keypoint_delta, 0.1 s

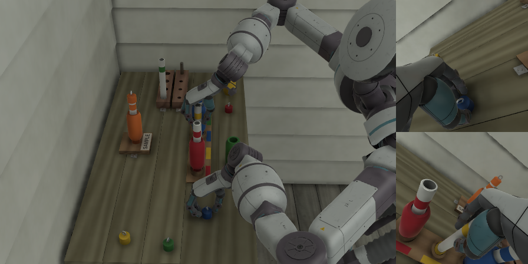R -4 1073 1498, -2 100 3, -100 -2 3, 19, tips 21 36 153, 34 74 154, 8 78 154. L 24 1206 1175, 0 100 0, 99 0 15, 35, tips 22 -30 153, 34 -85 155, 9 -86 154. Base. Camera 1240, 0 60 80, 100 0 0

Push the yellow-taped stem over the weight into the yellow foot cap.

R500501500505500501494500501t500496500i500505500m500505500 L500509500493500499507500501t500496500i500505500m500504500
